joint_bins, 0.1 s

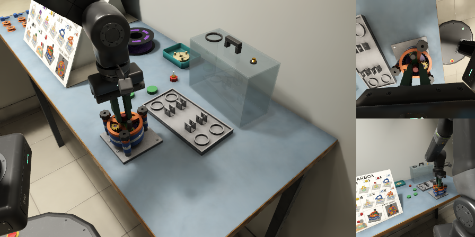R joints -10 25 107 0 47 88, 436 1 94, 0 0 -100, -98 -21 0, 15. Torso joints 458. Base. Camera 407 -542 567, 22 70 -68, 95 -31 -1

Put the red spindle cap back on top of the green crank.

128 129 128 128 126 128 0 128 128 128 128
